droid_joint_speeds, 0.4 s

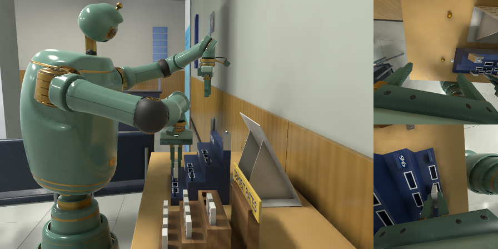R joints 88 20 -90 112 -138 111 -45, 398 -33 105, 0 -1 -100, -98 -18 0, 11. L joints 115 61 -83 98 156 -141 94, 477 353 323, 0 0 -100, 0 -100 0, 110. Torso joints 281. Base. Camera 580 -1152 441, -13 98 -17, 99 13 1

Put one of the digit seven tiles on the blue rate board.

[-0.11, -0.07, -0.08, -0.07, -0.09, -0.10, 0.06, 1.00, 0.00, 0.00, 0.00, 0.00, 0.00, 0.00, 0.00, 0.00, 0.000, 0.000, 0.000, 0.000]
